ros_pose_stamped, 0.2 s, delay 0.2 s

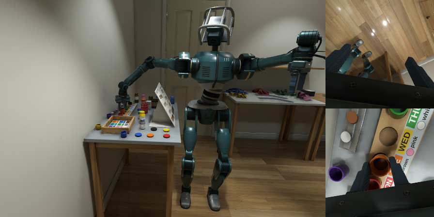R -55 -700 846, -23 -15 -96, -53 85 0, 38. L 533 270 1161, 0 1 -100, 71 -71 0, 110. Base. Camera 1358 -257 1299, -95 -7 -29, -8 100 2
right_pose: {position: {x: -0.0547, y: -0.7003, z: 0.8461}, orientation: {x: 0.273, y: -0.952, z: 0.039, w: 0.130}}
right_gripper: {position: 0.0377}
left_pose: {position: {x: 0.5334, y: 0.2696, z: 1.1606}, orientation: {x: -0.924, y: -0.382, z: -0.002, w: 0.003}}
left_gripper: {position: 0.1100}
base: {forward: 0.0000, left: 0.0000, turn_left: 0.000}

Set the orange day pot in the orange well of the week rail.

right_pose: {position: {x: -0.0547, y: -0.7016, z: 0.8361}, orientation: {x: 0.273, y: -0.952, z: 0.039, w: 0.129}}
right_gripper: {position: 0.0347}
left_pose: {position: {x: 0.5334, y: 0.2694, z: 1.1604}, orientation: {x: -0.924, y: -0.382, z: -0.002, w: 0.003}}
